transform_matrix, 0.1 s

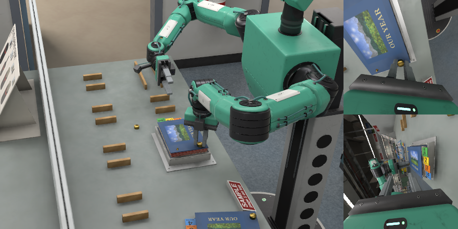R 435 -141 155, 0 99 -16, -1 -16 -99, 44. L 395 109 75, 0 1 -100, -85 53 0, 19. Base. Camera 924 1451 1170, -25 -79 -57, -96 28 3
right matrix: 1.000 -0.013 0.002 0.435 -0.004 -0.164 0.987 -0.141 -0.013 -0.986 -0.164 0.155; gripper: 0.044
left matrix: -0.534 -0.845 0.002 0.395 -0.845 0.534 0.007 0.109 -0.007 0.003 -1.000 0.075; gripper: 0.019
base: 0.000 0.000 0.000

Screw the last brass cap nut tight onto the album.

right matrix: 1.000 -0.013 0.002 0.435 -0.004 -0.164 0.986 -0.141 -0.013 -0.986 -0.165 0.155
left matrix: -0.817 -0.576 0.003 0.395 -0.576 0.817 0.007 0.108 -0.007 0.004 -1.000 0.074; gripper: 0.000
